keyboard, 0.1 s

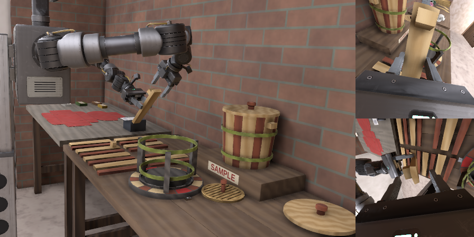R -74 173 1526, -46 77 44, 56 64 -53, 71. L -137 265 1586, 66 40 -63, -69 0 -72, 49. Base. Camera 1311, 1 20 98, 100 -6 0

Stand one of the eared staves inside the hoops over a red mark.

R> a2 f4 w4 e1 x40 L> x10
